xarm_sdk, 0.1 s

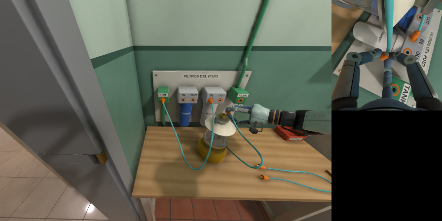R 576 -88 205, 64 72 -29, 35 6 93, 11, tips 0 -20 145, 5 7 145, -9 8 147. Base. Camera 111 213 523, 82 3 -57, 4 -100 0
arm.set_servo_cartesian([576.4, -87.8, 204.5, 107.2, -12.3, 134.6])
arm.set_gripper_position(67)
arm.move_thumb(0.0, -19.8, 145.4)
arm.move_index(5.0, 6.7, 145.2)
arm.move_middle(-9.5, 8.4, 147.4)
base.move(0.0, 0.0, 0.0)

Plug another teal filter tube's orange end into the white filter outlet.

arm.set_servo_cartesian([572.6, -93.0, 208.1, 107.2, -12.3, 134.6])
arm.set_gripper_position(0)
arm.move_thumb(0.0, -7.4, 139.9)
arm.move_index(0.3, -4.7, 140.2)
arm.move_middle(-8.4, 4.8, 146.7)
